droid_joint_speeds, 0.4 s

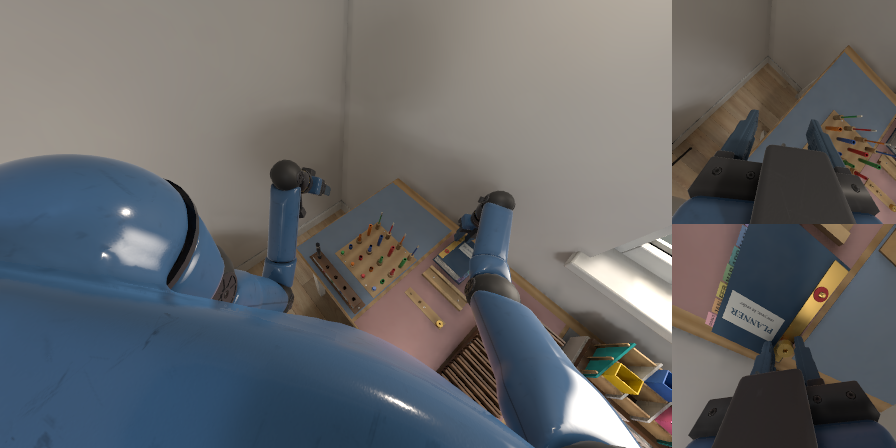R joints 2 40 49 0 -89 163, 661 -237 833, 0 0 -100, -25 97 0, 30. L joints 16 5 130 9 -102 -2, 511 301 1006, 56 0 -83, 12 -99 9, 70. Torso joints 685. Base. Camera 92 29 1595, 47 22 -86, 43 -90 0

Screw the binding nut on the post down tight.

[0.00, 0.00, -0.01, 0.00, 0.00, -0.75, 0.68, 0.00, 0.00, 0.00, 0.00, 0.00, 0.00, 0.26, 0.000, 0.000, 0.000, 0.000]
